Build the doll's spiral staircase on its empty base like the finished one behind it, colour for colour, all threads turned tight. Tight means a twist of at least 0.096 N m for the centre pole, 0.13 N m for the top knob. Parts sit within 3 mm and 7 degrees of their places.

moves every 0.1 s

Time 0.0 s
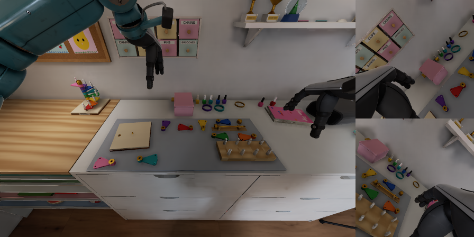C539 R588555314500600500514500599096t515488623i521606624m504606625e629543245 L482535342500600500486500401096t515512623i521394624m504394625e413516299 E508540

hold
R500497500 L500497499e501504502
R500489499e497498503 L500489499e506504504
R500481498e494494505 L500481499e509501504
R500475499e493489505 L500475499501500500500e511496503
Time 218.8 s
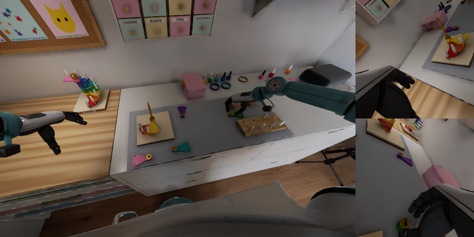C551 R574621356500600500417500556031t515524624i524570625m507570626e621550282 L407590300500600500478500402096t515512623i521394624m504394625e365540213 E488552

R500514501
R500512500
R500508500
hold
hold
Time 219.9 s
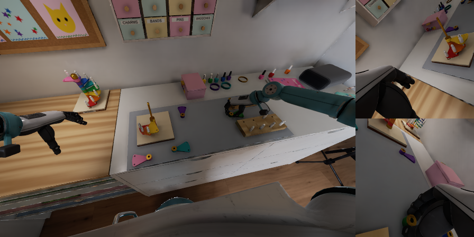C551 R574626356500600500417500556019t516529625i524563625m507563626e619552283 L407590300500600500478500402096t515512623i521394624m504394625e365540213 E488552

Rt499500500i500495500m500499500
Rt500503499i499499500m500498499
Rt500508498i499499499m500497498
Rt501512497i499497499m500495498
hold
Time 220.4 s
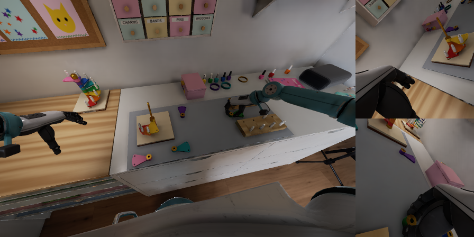C551 R574626356500600500417500556017t515530624i524562626m507562626e619552283 L407590300500600500478500402096t515512623i521394624m504394625e365540213 E488552

Ri499496499m499494498
hold
hold
R500496500
R498489500
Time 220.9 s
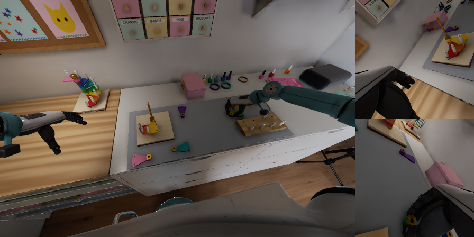C551 R574625356500600500417500556017t515530624i523562626m506562626e620552283 L407590300500600500478500402096t515512623i521394624m504394625e365540213 E488552

R494476499500502500500
R489464498500505500500
R482455496500508500500
R474451495500510500500
R467452494500513500500
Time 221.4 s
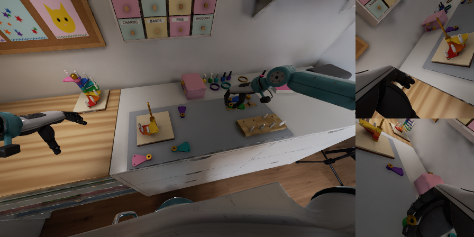C551 R564604354501600500425500566017t515530624i523562626m506562626e622545281 L407590300500600500478500402096t515512623i521394624m504394625e365540213 E488552

R462456493500515500500
R458461491500516500500e492491513
R454465491500517501500e487491520
R451469491499518501500
R449473490499519500500
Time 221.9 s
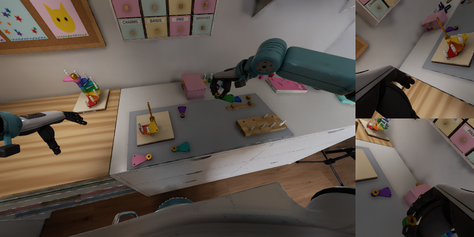C551 R541585349501600500449501586017t515530624i523562626m506562626e617540289 L407590300500600500478500402096t515512623i521394624m504394625e365540213 E488552

R448475490500520500500
R447478490500520501500
R445482489500519501500
R444485489500518500500e440489536
R444487489500518500500e437488530
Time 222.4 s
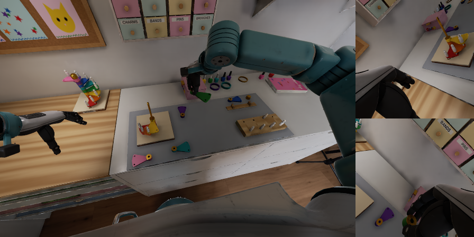C551 R512574344501600500481500598017t515530624i523562626m506562626e592537309 L407590300499600500478500402096t515512623i521394624m504394625e365540213 E488552

R444489489500517500500e433490524
R445492489500515500500e433492517
R447496489500513500500e436494510
R452498490500510500500e444486503
R459501491500508500500e453480498
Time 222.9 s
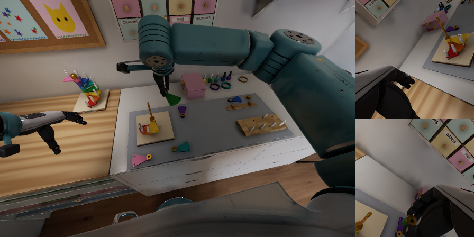C551 R484572338501600500506500600017t515530624i523562626m506562626e558532317 L407590300500600500478500402096t515512623i521394624m504394625e365540213 E488552

R466503493500506501500t499510498e464483496
R472506494500504501500e471493496
R480509496e479501497
R486511497e486504498
R493510498
